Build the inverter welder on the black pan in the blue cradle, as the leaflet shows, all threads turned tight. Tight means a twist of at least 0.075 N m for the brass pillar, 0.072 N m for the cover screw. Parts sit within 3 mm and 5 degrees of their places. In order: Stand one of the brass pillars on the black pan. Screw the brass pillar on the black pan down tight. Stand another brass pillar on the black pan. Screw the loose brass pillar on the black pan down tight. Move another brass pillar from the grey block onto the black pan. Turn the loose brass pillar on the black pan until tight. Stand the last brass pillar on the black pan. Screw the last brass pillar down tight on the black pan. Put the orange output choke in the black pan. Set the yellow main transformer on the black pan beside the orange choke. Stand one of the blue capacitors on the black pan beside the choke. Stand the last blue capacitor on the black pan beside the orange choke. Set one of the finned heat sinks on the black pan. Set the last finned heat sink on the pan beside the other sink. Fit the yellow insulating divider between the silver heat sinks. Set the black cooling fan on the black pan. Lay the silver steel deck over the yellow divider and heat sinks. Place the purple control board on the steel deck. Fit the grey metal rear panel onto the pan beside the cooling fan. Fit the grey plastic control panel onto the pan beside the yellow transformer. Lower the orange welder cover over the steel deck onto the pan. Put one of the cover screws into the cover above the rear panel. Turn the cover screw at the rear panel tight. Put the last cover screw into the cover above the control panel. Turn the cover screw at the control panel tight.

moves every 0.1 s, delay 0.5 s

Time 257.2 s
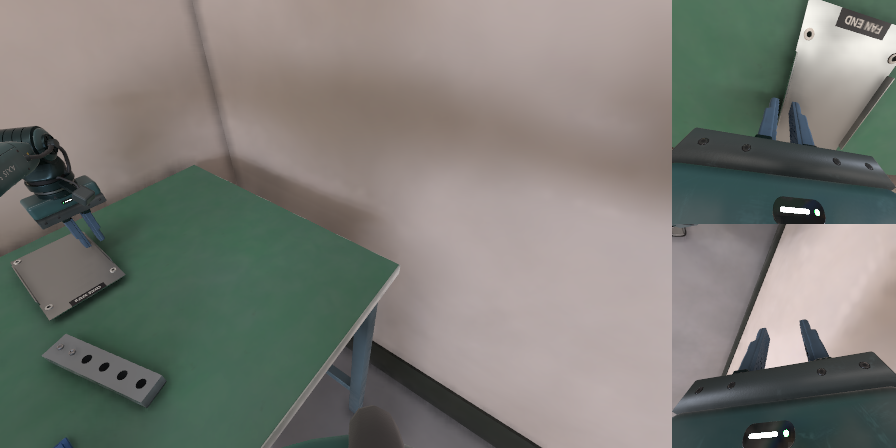C541 R609560288505591541488460591043e630545204 L372616372501600500438501422016e396553301 E506541

hold
hold
hold
hold
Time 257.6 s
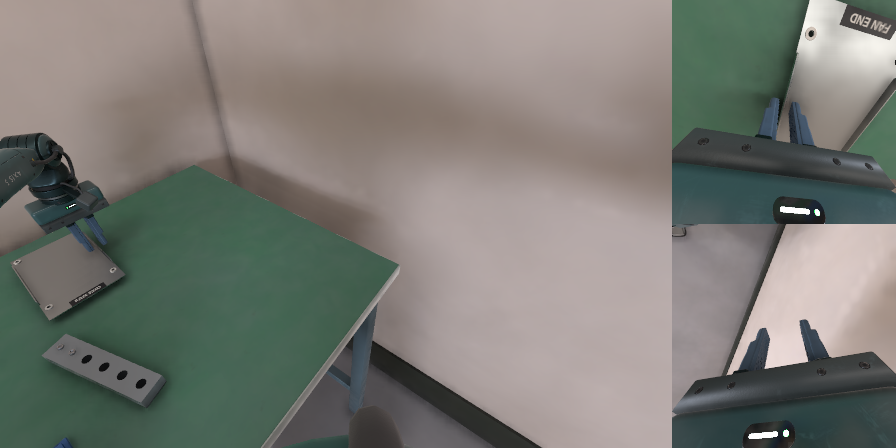C541 R609560288505591541488460591043e630545204 L372618372501600500438501422016e397554302 E506541

hold
hold
hold
hold
hold
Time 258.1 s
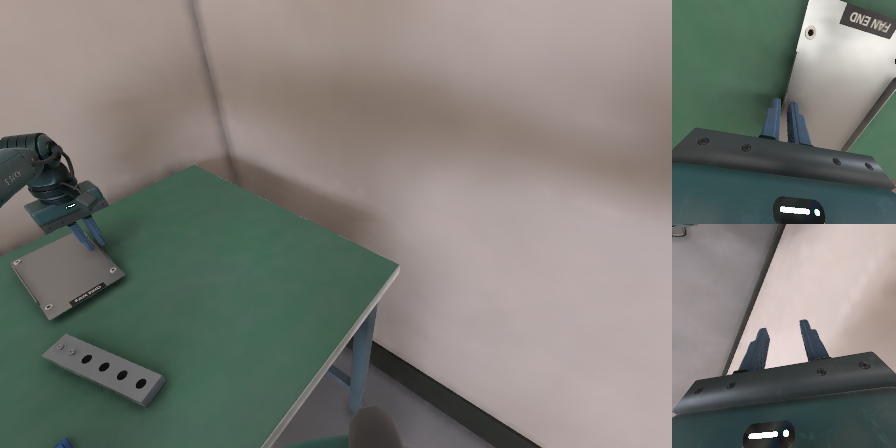C541 R609560288505591541488460591043e630545204 L372618372501600500438501422002e397553302 E506541

L500494500
L500488500
L500488500
L500492500
L500496500
L500499500
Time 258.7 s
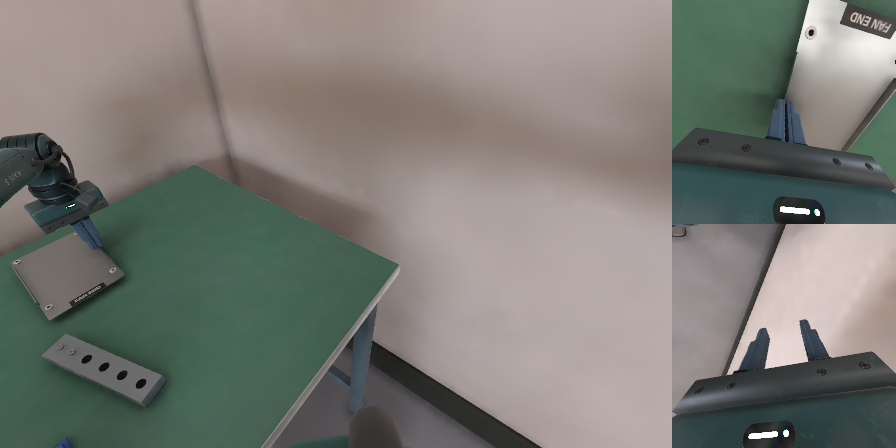C541 R609560288505591541488460591043e630545204 L372618372501600500438501422000e397553302 E506541

hold
L500497500500500500516
L500491499
L499486499
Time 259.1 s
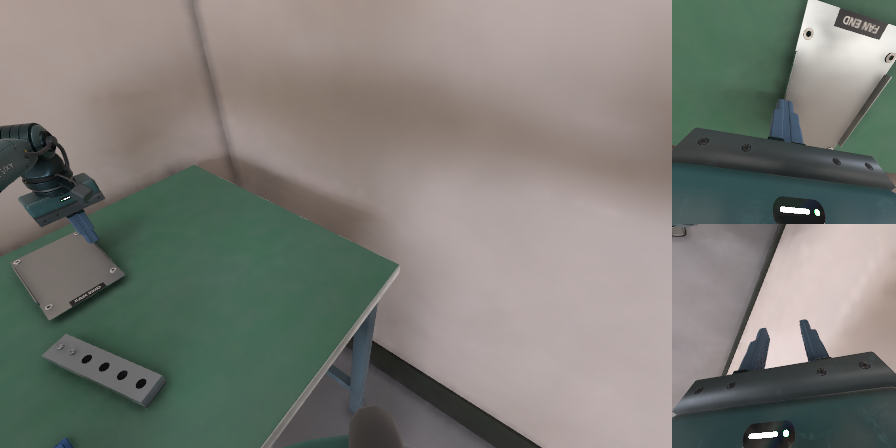C541 R609560288505591541488460591043e630545204 L372613372501600500438501422000e395551301 E506541

L500485500
L501489501
hold
L500499500
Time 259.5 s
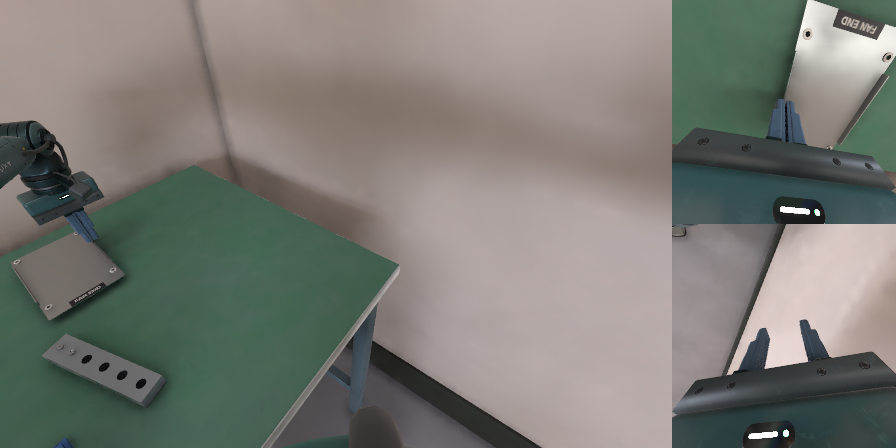C541 R609560288505591541488460591043e630545204 L372612372501600500438501422006e395551301 E506541

hold
hold
L500507500
L500515500
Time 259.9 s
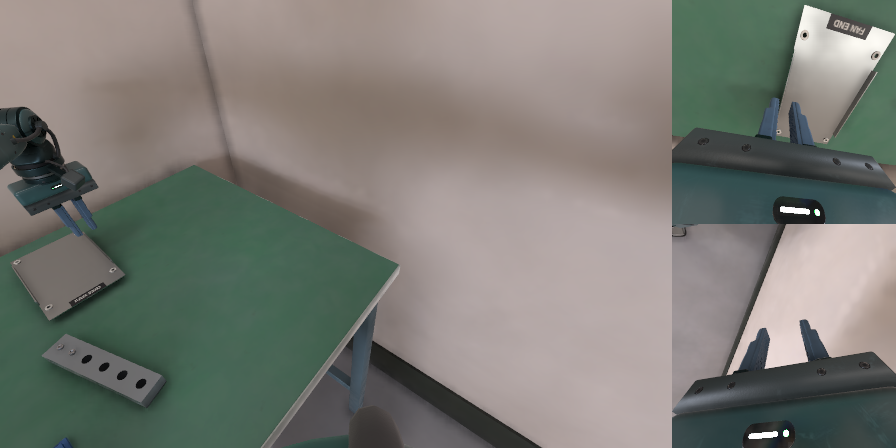C541 R609560288505591541488460591043e630545204 L372607372501600500438501422016e394549300 E506541

L501520500501500499500
L501520500
L499517500
L500513500
L500507500
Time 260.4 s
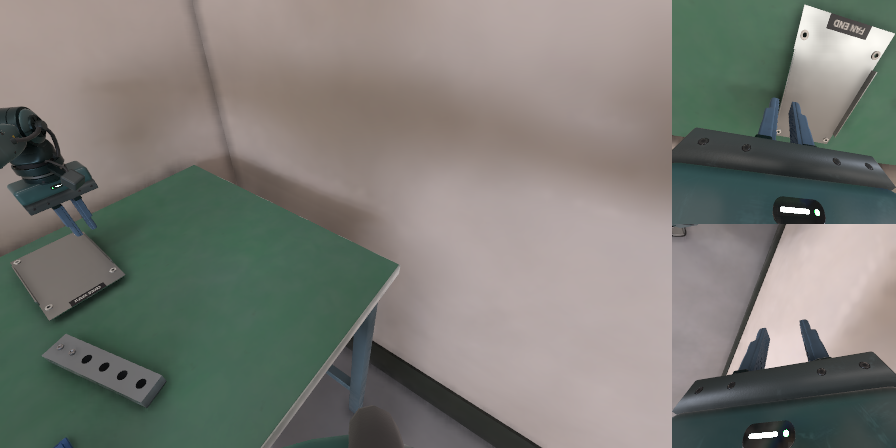C541 R609560288505591541488460591043e630545204 L372609372501600500438501422016e395550301 E506541

hold
hold
L500500500500500500484
hold
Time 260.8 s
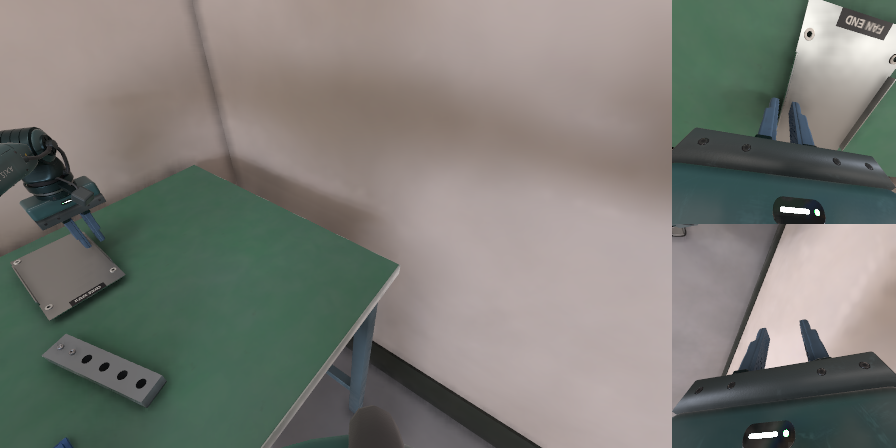C541 R609560288505591541488460591043e630545204 L372617372502600501438502422016e396553301 E506541

hold
hold
hold
hold
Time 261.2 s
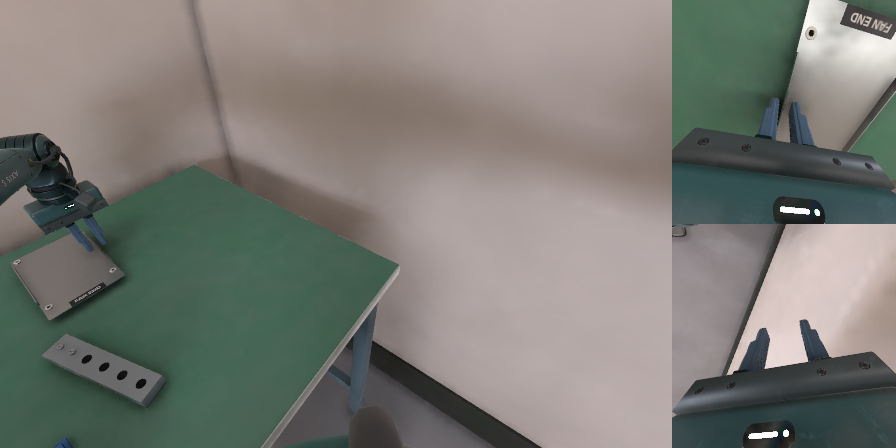C541 R609560288505591541488460591043e630545204 L372618372502600501438502422016e396554301 E506541

L500494500
L500488500
L500487500
L500491500
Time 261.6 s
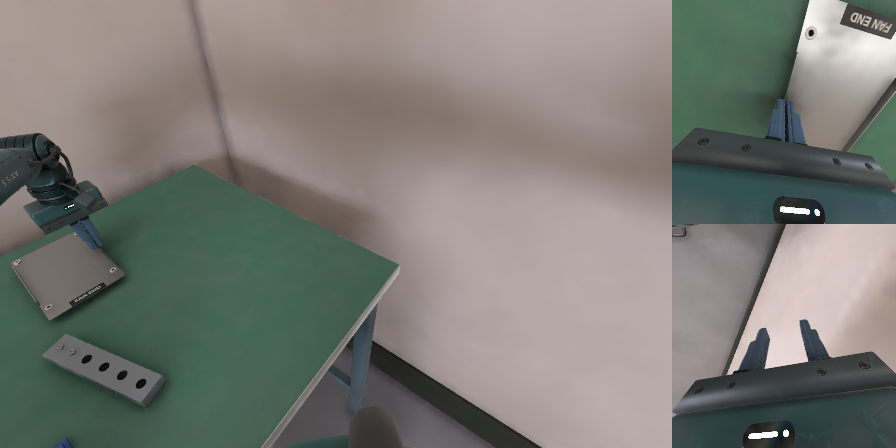C541 R609560288505591541488460591043e630545204 L372618372502600501438502422002e396554301 E506541

hold
hold
L500500500500500500516
hold
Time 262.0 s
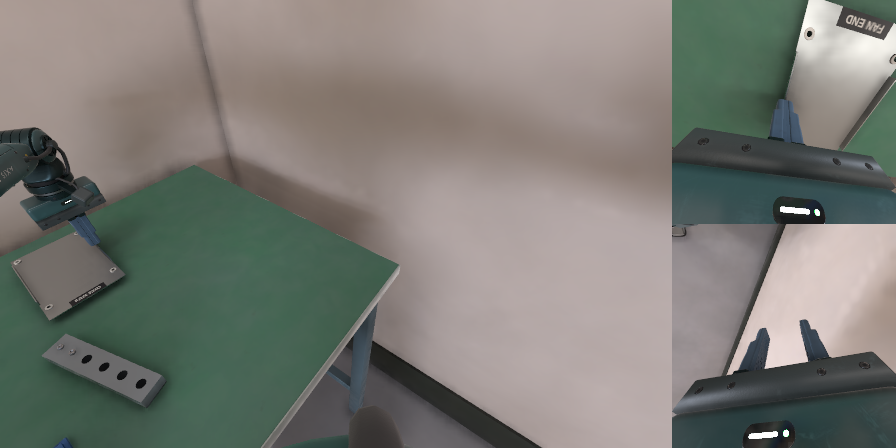C541 R609560288505591541488460591043e630545204 L372614372502600501438502422000e395552300 E506541

hold
hold
hold
hold
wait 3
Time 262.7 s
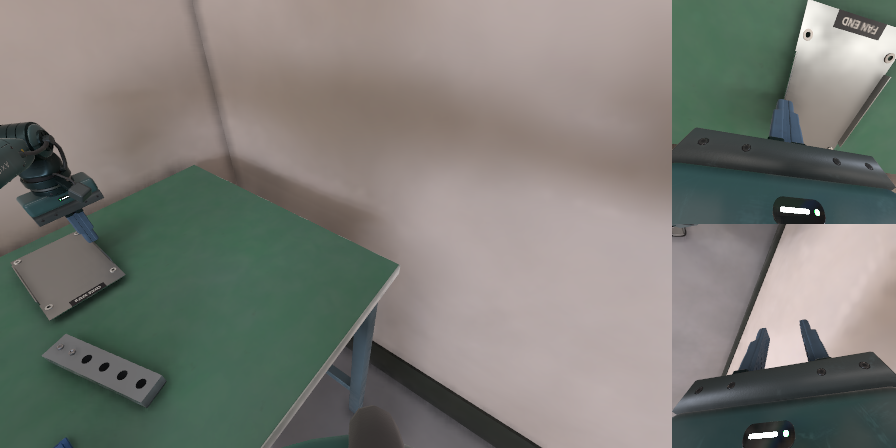C541 R609560288505591541488460591043e630545204 L372613372502600501438502422000e395552300 E506541

L500504500
L500509500
L500511500499500501500
L500511500
L500511500
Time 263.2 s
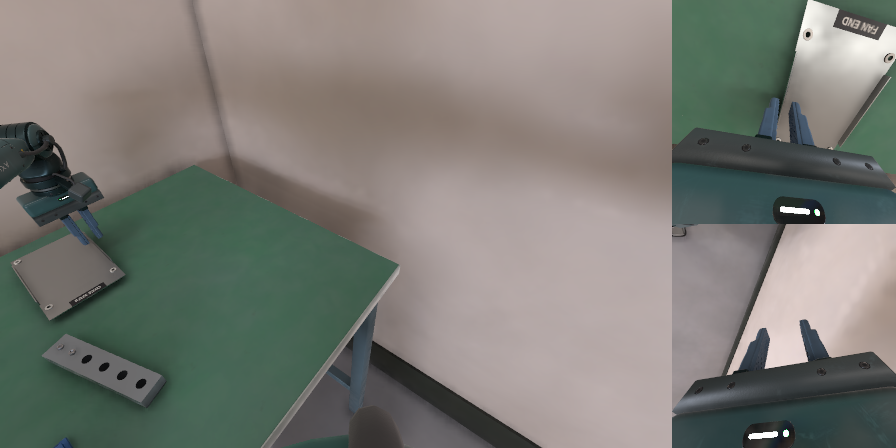C541 R609560288505591541488460591043e630545204 L372613372502600501438502422016e395552300 E506541

L500510500500499501500
L500506500
hold
L500501500
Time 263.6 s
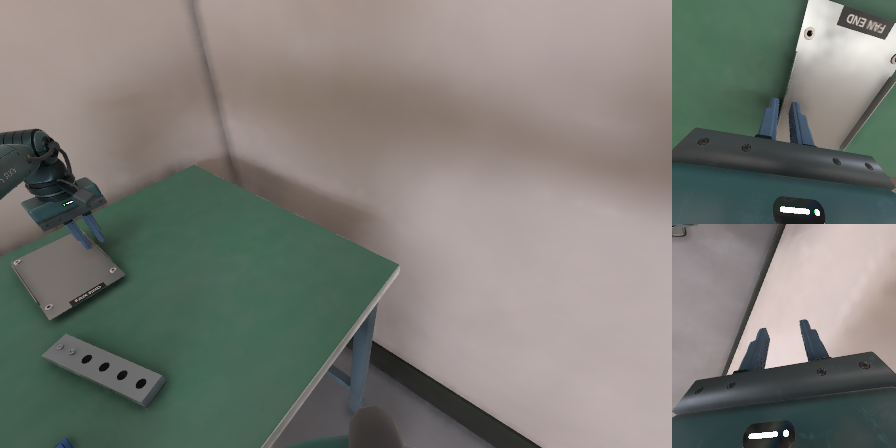C541 R609560288505591541488460591043e630545204 L372617372501600500438501422016e397553302 E506541

L500500500500500500484
L500500500
hold
hold
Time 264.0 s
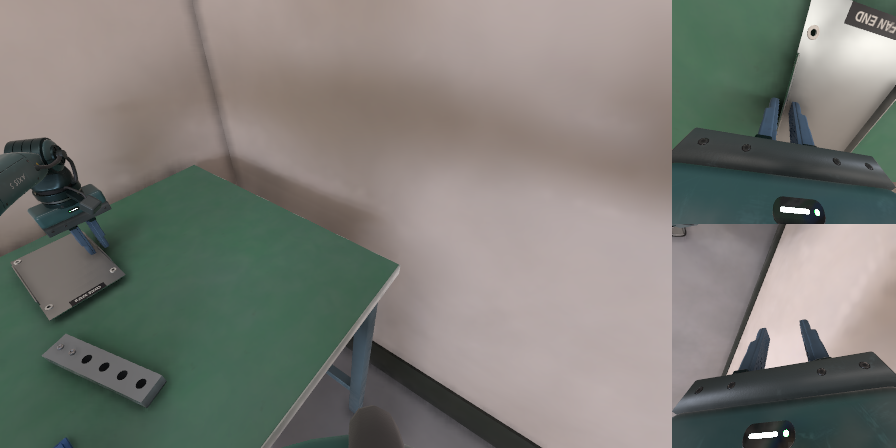C541 R609560288505591541488460591043e630545204 L372620372500600500439500421016e398554302 E506541

hold
hold
L500494500
L500488500
L500486500
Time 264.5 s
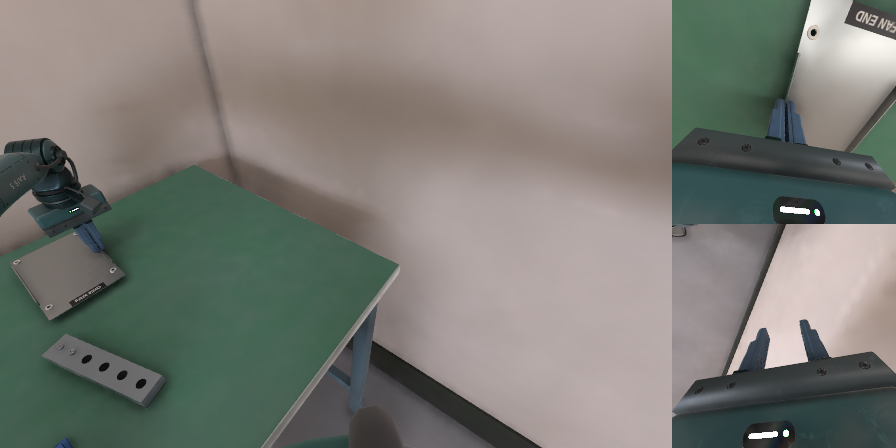C541 R609560288505591541488460591043e630545204 L372620372500600500439500421002e398554302 E506541

L500488500
L500492500
hold
hold
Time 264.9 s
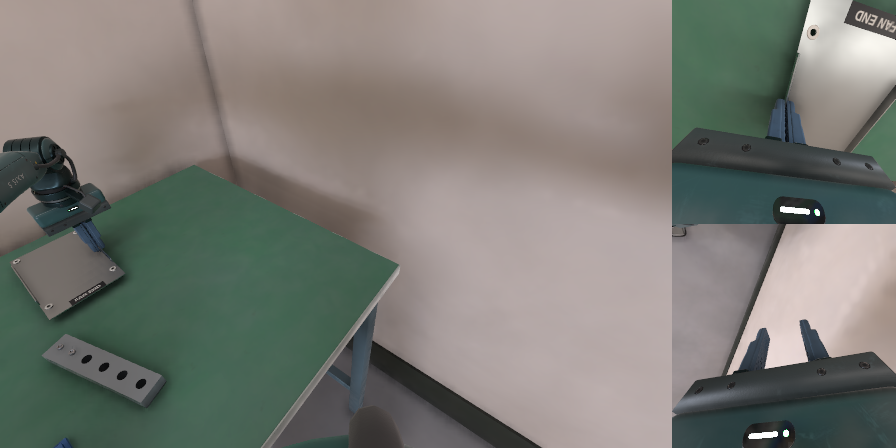C541 R609560288505591541488460591043e630545204 L372618372500600500439501421002e396554301 E506541

hold
L502488497499495500500
L504474494499489500500
L509462488499482501500
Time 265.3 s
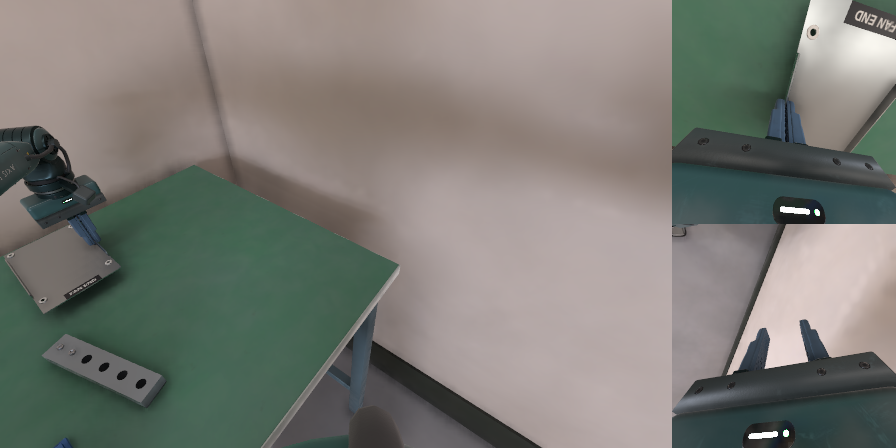C541 R609560288505591541488460591043e630545204 L372615372500600500439501421002e395552301 E506541

L515457482499475500500
L519457473499471500500
L521461466499470500500
L521468460499468500500
L521475455499468500500
